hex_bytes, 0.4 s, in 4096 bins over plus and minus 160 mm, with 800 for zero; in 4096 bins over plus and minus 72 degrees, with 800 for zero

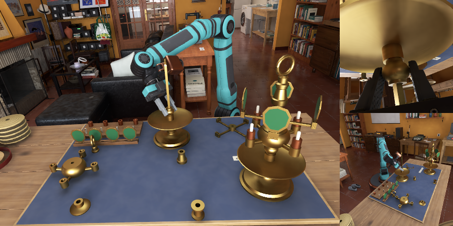R -32 410 784, 46 72 -52, 75 0 66, 37. Base. Camera 1405, -4 47 88, 100 8 0

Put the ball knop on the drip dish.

8058018077FF808800805800800800
